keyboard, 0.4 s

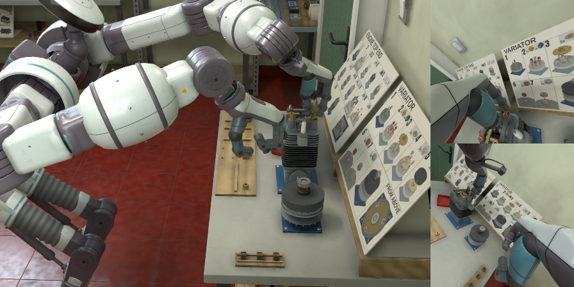R 87 609 1020, 0 100 0, 96 0 29, 9, tips 24 37 133, 26 79 135, 9 54 93. L 266 649 1326, 5 100 3, -85 5 -53, 0, tips 13 -44 154, 34 -67 156, 9 -56 86. Base. Camera 896, -1 49 87, 100 1 0

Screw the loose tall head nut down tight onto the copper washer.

L> thumb -9 12 1 index 6 -10 2
